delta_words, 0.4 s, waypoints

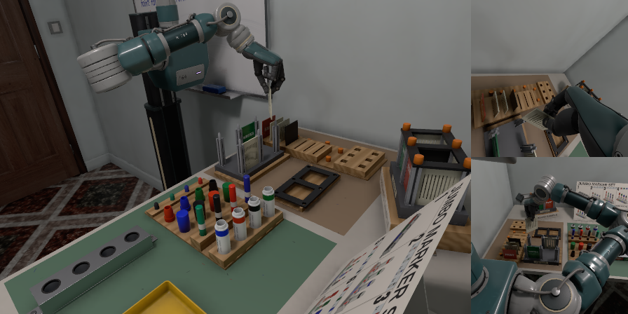R 78 249 888, 3 100 0, 100 -3 -5, 0, tips 14 40 124, 24 53 125, 6 54 125, -10 42 57, -22 41 52. Base. Camera 490, -4 46 89, 100 8 0

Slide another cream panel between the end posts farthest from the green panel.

R left 73 up 7 near 44 ccw 29 tipright 1t501509497i499495498m500497499r500500501l501499501
